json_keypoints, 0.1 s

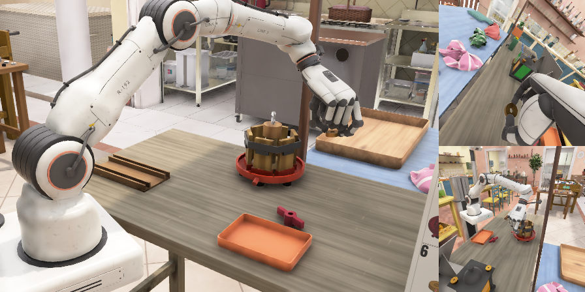R 785 -57 166, 1 0 -100, 17 -98 0, 16, tips 24 40 155, 25 91 156, 9 64 89, -15 60 80, -31 59 72. Base. Camera -152 -791 589, 56 74 -37, 80 -59 2
{"arm": {"points": [783.8, -57.6, 286.4, 782.2, -39.6, 166.4, 788.5, -75.2, 166.5], "thumb": [23.7, 40.3, 154.7], "index": [25.5, 91.4, 155.8], "middle": [9.0, 64.0, 88.9], "ring": [-14.6, 59.8, 79.6], "little": [-31.3, 59.5, 72.3]}, "base": [0.0, 0.0, 0.000]}

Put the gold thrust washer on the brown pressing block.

{"arm": {"points": [750.9, -21.3, 306.6, 749.4, -10.9, 186.6, 753.0, -31.3, 186.6], "thumb": [25.2, 49.9, 150.8], "index": [26.6, 83.4, 152.7], "middle": [9.0, 64.1, 88.8], "ring": [-14.9, 60.2, 79.2], "little": [-30.2, 58.5, 72.6]}, "base": [-0.1, -0.2, 0.000]}
